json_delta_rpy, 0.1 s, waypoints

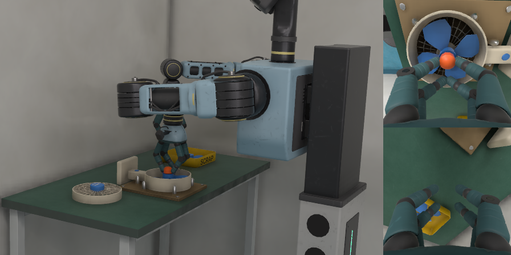R 529 -226 126, 0 0 -100, 79 61 0, 26, tips 19 -21 131, 19 21 131, -19 21 131, -19 -21 131. L 418 -67 65, 0 0 -100, 100 5 0, 19, tips 19 18 130, 19 -17 130, -19 -6 127, -19 5 127. Base. Camera -572 1534 532, 49 -85 -18, -86 -51 4

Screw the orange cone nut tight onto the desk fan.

{"right": {"position": {"x": 0.0, "y": 0.8, "z": -0.5}, "rotation": {"roll": 0.5, "pitch": 0.6, "yaw": 0.0}, "thumb": {"thumb_x": 0.0, "thumb_y": 0.1, "thumb_z": 0.0}, "index": {"index_x": 0.0, "index_y": 0.9, "index_z": 0.0}, "middle": {"middle_x": 0.0, "middle_y": -0.2, "middle_z": -0.9}, "ring": {"ring_x": 0.0, "ring_y": 0.1, "ring_z": 0.1}}, "left": {"position": {"x": -12.0, "y": 4.6, "z": 0.0}, "rotation": {"roll": 0.0, "pitch": 0.1, "yaw": -39.5}, "grip": 0.04, "thumb": {"thumb_x": -0.1, "thumb_y": -15.0, "thumb_z": -6.0}, "index": {"index_x": 0.0, "index_y": 22.0, "index_z": -9.0}, "middle": {"middle_x": 0.0, "middle_y": 10.5, "middle_z": -5.5}, "ring": {"ring_x": 0.0, "ring_y": -10.6, "ring_z": -5.6}}, "base": {"forward": -0.1, "left": 0.1, "turn_left": 0.0}}
